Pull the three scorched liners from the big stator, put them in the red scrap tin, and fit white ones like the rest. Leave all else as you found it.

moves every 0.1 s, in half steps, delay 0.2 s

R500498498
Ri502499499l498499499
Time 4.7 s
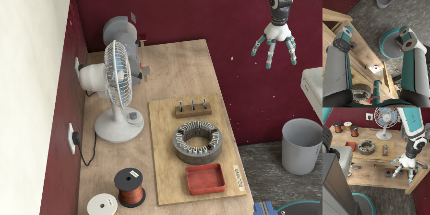C542 R597775631500600500513500401158t500410647i585472647m553573647r447573647l415472647e615632571

Ri510497495l490497495
Ri519494489l481494489
Ri518494489l482494489
Ri516495489l484495489
Ri512496491l488496491
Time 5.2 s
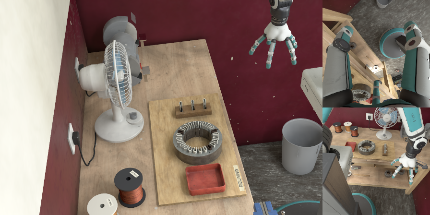C542 R597775631500600500513500401158t500410647i601467638m553573647r447573647l399467638e615632571

hold
hold
R498500496
R493500487500498500500t500504500m498497500r502497500
R484498477500496500500t500507500m496494500r504494500
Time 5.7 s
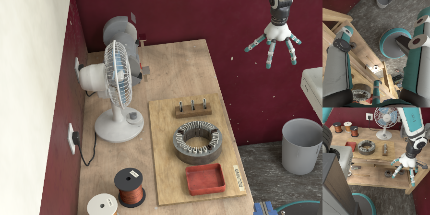C542 R597775631500600500513500401158t500410647i613463629m553573647r447573647l387463629e615632571

R469496458500494500500t500510500m494492500r506492500
R456498441500492500500t500510500m494492500r506492500
R451498434500490500500t500509500m494492500r506492500
R449498434500490500500t500507500m494491500r506491500
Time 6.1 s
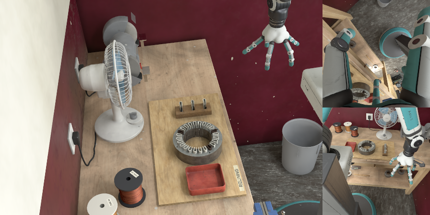C542 R592775625500600500517500401146t500419647i613463629m548565647r452565647l387463629e612630567

R449498432500490500500t500505500m494491500r506491500
R449498432500490502500t500505500m494491500r506491500
R451498434500490502500t500506500m493491500r507491500
R451498434500488500500t500507500m493491500r507491500
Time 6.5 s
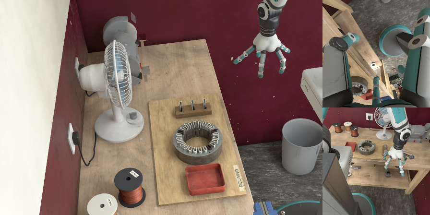C542 R580775610501600500524500403123t500428647i613463629m540555647r460555647l387463629e608627560

R449498434498488500500t500508500m493491500r507491500
R449498432498490502500t500508500m493491500r507491500
R451498434500490502500t500508500m493491500r507491500
R451498434500490502500t500508500m493491500r507491500
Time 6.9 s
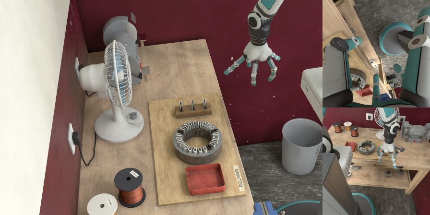C542 R569774596501600500532500405100t500437647i613463629m532545647r468545647l387463629e604626553

R451498434498490500500t500509500m493490500r507490500
R451498434498490500500t500510500m493490500r507490500
R451498434498490502500t500510500m493490500r507490500
R451498434498490502500t500511500m493490500r507490500
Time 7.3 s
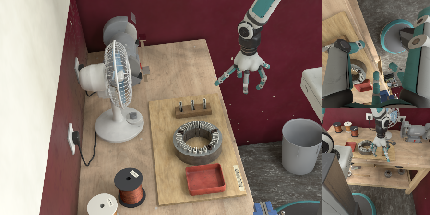C542 R558774582501600501539500408075t500447647i613463629m524534647r476534647l387463629e599625547

R451498436500490502500t500511499m496495499r504495499
R451498436500490500500t500511499m496495499r504495499
R451500434498490500500t500511500
R451504434498490502500t500511500m498497500r502497500
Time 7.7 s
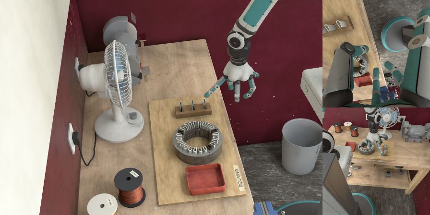C542 R547774567500600501546501411050t500461647i613463629m517524647r483524647l387463629e595626541

R451510436498490502500t500503499m498496499r502496499
R452516438498492502500t500512494i497501502m492488495r508488495l503501502
R454524440500492500500t500502500i500501500m500500501r500500501l500501500
R456532441500494500500t500505499i500501500m498498499r502498499l500501500
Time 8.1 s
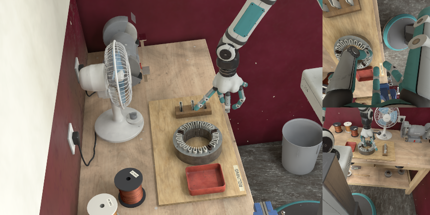C542 R536776553501600500553500415037t500471646i613463629m515520646r485520646l387463629e588628536

R456540443498494502500t500511496i496501503m495494496r505494496l504501503
R460546449498496502500t500499502i501499499m503504501r497504501l499499499
R465550453
R471552458500498502500t500492504
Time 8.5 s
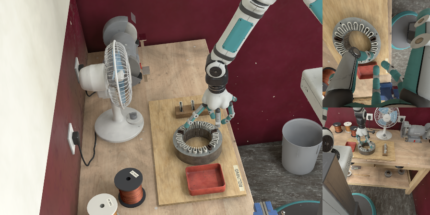C542 R526784540501600500557500418019t500482642i610465632m510514643r490514643l390465632e576635531

R480542470
R487526483
R494512494
hold
